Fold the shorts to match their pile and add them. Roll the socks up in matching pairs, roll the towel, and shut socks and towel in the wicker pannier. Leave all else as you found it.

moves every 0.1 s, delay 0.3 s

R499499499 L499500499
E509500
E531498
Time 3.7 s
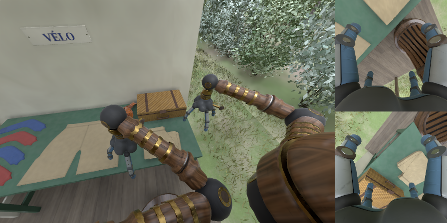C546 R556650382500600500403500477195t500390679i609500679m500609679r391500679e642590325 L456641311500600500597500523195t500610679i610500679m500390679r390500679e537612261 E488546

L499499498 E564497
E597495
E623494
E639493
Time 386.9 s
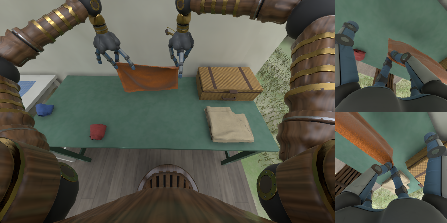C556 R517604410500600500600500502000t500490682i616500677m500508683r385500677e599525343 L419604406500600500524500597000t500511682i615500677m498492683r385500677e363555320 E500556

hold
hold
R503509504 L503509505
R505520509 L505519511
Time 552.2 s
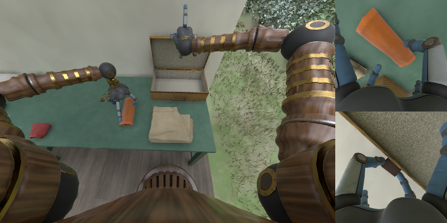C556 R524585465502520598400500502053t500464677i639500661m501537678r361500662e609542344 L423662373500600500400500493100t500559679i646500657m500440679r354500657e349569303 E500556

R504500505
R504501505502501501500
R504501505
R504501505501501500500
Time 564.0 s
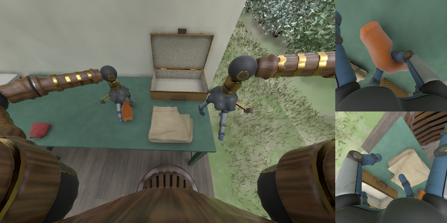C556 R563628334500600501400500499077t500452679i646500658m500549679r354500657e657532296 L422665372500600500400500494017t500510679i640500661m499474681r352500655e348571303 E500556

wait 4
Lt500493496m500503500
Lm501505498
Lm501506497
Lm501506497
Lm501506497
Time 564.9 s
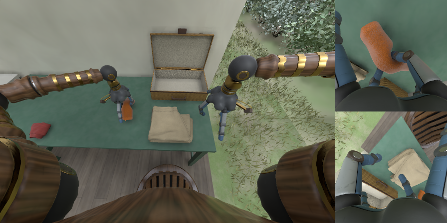C556 R563628334500600501400500499077t500452679i646500658m500549679r354500657e657532296 L422665372500600499400500494017t500510679i640500661m499474681r352500655e348571303 E500556

hold
Lm501506498
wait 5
Lt500501500i505500497m501509496r502500502
Lt500497498i504500498m501513494r503500503
Lt500494497i499500502m501517492r507500506
Lt500493496i492500506r507500506
Li492500506r508500506
L500498499i492500506r508500506
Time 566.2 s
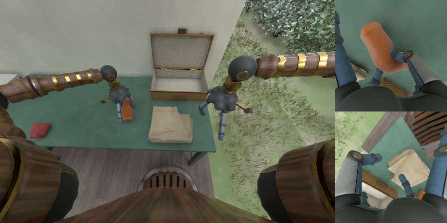C556 R563628334500600501400500499077t500452679i646500658m500549679r354500657e657532296 L422665372500600499400500494015t500510678i644500658m500475680r354500657e348571303 E500556

Li492500505r508500506
Li492500505r508500505
Li492500505r508500505
L500498499i493500504r508500505
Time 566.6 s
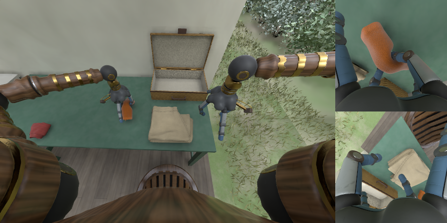C556 R563628334500600501400500499077t500452679i646500658m500549679r354500657e657532296 L422665372500600499400500494013t500509678i637500664m500477680r361500663e348571303 E500556

Li494500504r508500504
L501497499i494500504r508500504
L501497499i494500503r507500504
L500496499i493500504
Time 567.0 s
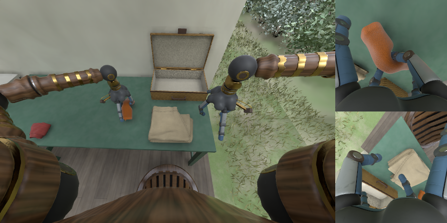C556 R563628334500600501400500499077t500452679i646500658m500549679r354500657e657532296 L422665372500600499400500494013t500509678i627500671m500477680r372500670e348571303 E500556

L500496499i494500503r504500503
L500494499r504500502
L500493499
L500492499
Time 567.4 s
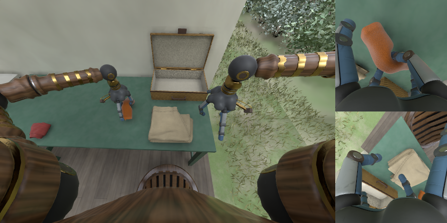C556 R563628334500600501400500499077t500452679i646500658m500549679r354500657e657532296 L423664372500600499400500494013t500509678i620500675m500477680r380500675e348570303 E500556

L500490499
L500489499
L501488499
L501488499
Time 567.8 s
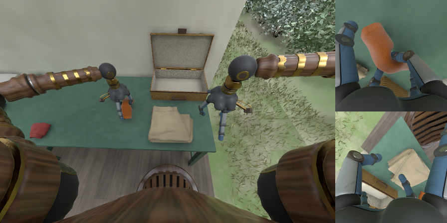C556 R563628334500600501400500499077t500452679i646500658m500549679r354500657e657532296 L422661372500600500400500494013t500509678i616500677m500477680r384500677e348569303 E500556

L500489499
hold
L500498499
L500499499
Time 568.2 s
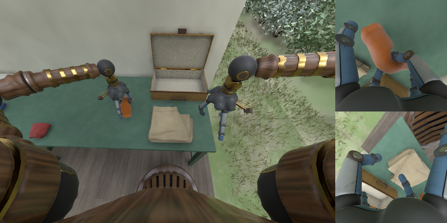C556 R563628334500600501400500499077t500452679i646500658m500549679r354500657e657532296 L423656372500600500400500494013t500509678i616500677m500477680r384500677e348567302 E500556

hold
hold
hold
hold
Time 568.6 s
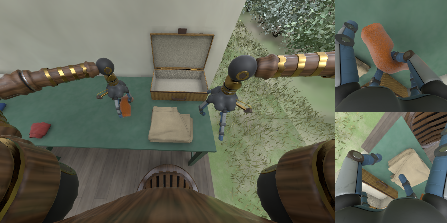C556 R563628334500600501400500499077t500452679i646500658m500549679r354500657e657532296 L423655372500600499400500494013t500509678i616500677m500477680r384500677e347566302 E500556

hold
hold
hold
hold
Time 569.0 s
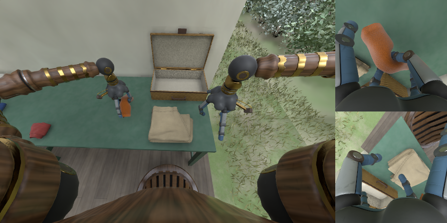C556 R563628334500600501400500499077t500452679i646500658m500549679r354500657e657532296 L422655372500600499400500494013t500509678i616500677m500477680r384500677e347566302 E500556

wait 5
L501484500501502500500e501488503
L503469502501504500500
L504464504500505500500
L506469505500505500500
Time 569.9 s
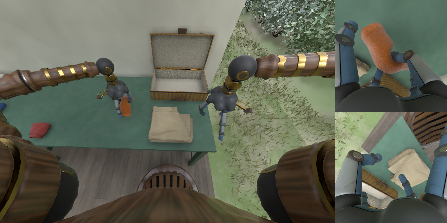C556 R563628334500600501400500499077t500452679i646500658m500549679r354500657e657532296 L422655372500600499400500494013t500509678i616500677m500477680r384500677e347566302 E500556

L507475506500506501500
L509480507500509501500e509488512
L512483509501511501500e512488515
L515485512501512502500
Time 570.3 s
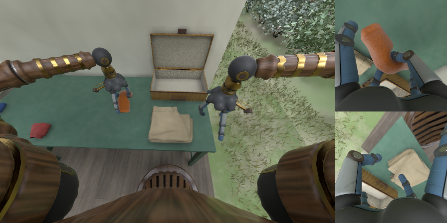C556 R563628334500600501400500499077t500452679i646500658m500549679r354500657e657532297 L424644374500600500400500500013t500509678i616500677m499477680r384500677e348558303 E500556

L518486514501512502500
L521487515501513502500
L522488516501513502500
L523489517501513502500
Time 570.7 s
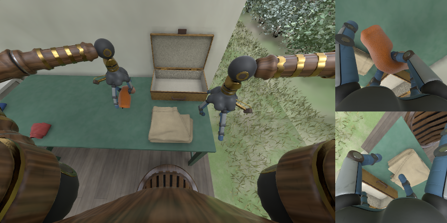C556 R563628334500600501400500499077t500452679i646500658m500549679r354500657e657532297 L429635379498600501401497516013t500509678i616500677m497477680r384500677e353553309 E500556

L524491518501512502500e526495525
L525493518501512502500m504512494e525495523
L524494517501513501500e525498522
L522496517501513501500e522501519
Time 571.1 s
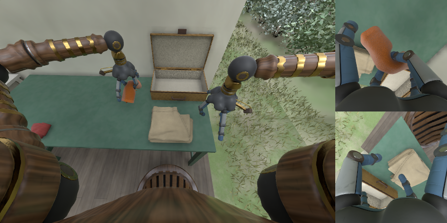C556 R563628333500600501400500499077t500452679i646500658m500549679r354500657e657532296 L438630386495600503406494535012t500510678i616500677m496478680r384500677e361551319 E500556

L521498516502513501500e522502518
L522499515502513501500e522502517
L522498515502513501500e522501516
L522498516503513501500
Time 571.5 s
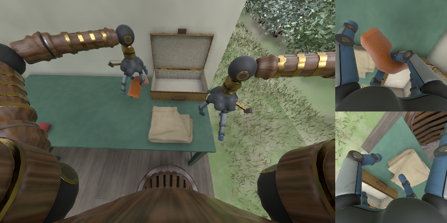C556 R563628333500600501400500499077t500452679i646500658m500549679r354500657e657532296 L448627395493600504415492552012t500510678i616500677m495478679r384500677e371549328 E500556

L523498516503513501500
L523499516502512501500
L523499517502512501500
L523499517503513501500e524500513
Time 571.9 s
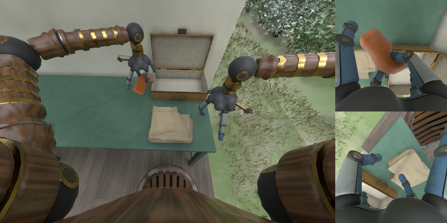C556 R563628333500600501400500499077t500452679i646500658m500549679r354500657e657532296 L456627402492599507425489566012t500510678i616500677m494478679r384500677e379549334 E500556

L523498516503513501500
L523498516502513501500
L523499516502513501500
L523499517503513501500
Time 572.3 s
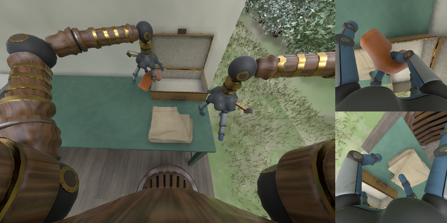C556 R563628333500600501400500499077t500452679i646500658m500549679r354500657e657532296 L468627411492599512441486580011t500510678i616500677m493479679r384500677e389550340 E500556

L523499517503513501500
L524499516502512501500e527502510
L523499516503511501500e526501509
L523499517503511501500e526502508
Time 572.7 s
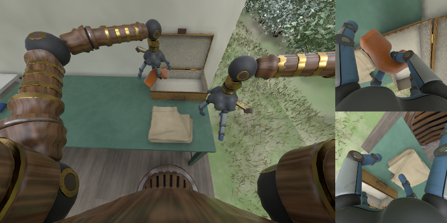C556 R563628333500600501400500499077t500452679i646500658m500549679r354500657e657532296 L477627418493599515456483588011t500510678i616500677m493479679r384500677e399551345 E500556

L525501517503510500500
L527503517504509500500
L527505517504508500500
L527507517504508500500
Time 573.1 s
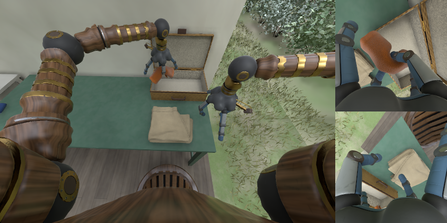C556 R563628333499600501400499499077t500452679i646500658m500549679r354500657e657532296 L489627427494598519475480595011t500510678i616500677m493479678r384500677e410552349 E500556

L526509517504508500500e529510505
L523510516504508500500e527509504
L518511516504508500500e524509503
L514513516504508500500
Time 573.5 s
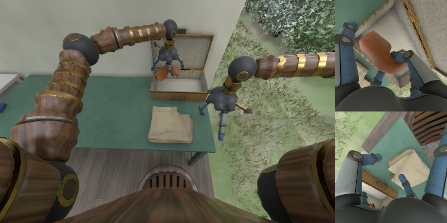C556 R562628333499600501400500499077t500452679i646500658m500549679r354500657e657532296 L501630435496597524487476596010t500510678i616500677m492480678r384500677e422555352 E500556

L510515515504506499500
L506519514504504499500
L503525513504502500500
L501527512504501500500
